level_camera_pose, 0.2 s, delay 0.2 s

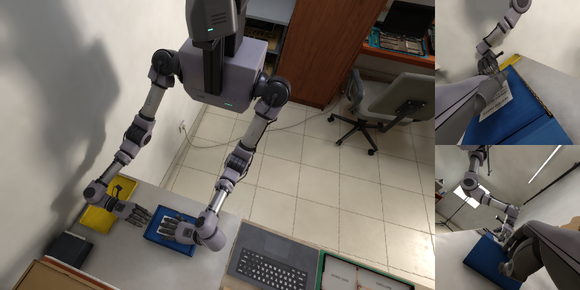R -298 1037 294, 68 69 -26, 64 -73 -24, 20, tips 15 31 124, 22 69 127, 5 62 125, -12 62 122, -32 64 109. L -130 1063 236, -20 98 7, 93 21 -31, 28, tips 55 -104 74, 30 -143 97, 5 -152 104, -20 -144 99, -44 -122 85. Base. Camera 1921, 1 84 54, 100 -1 0
R426759323568569474564427476020t500500500i500500500m500500500r500500500l500500500 L467766309480598507593521469028t500500500i500500500m500500500r500500500l500500500 B500500500

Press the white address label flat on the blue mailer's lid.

R427762324566571474566429474004i497469489r500499500 L468767310484599506594517469025i500499499m500506506r500498497l500500501
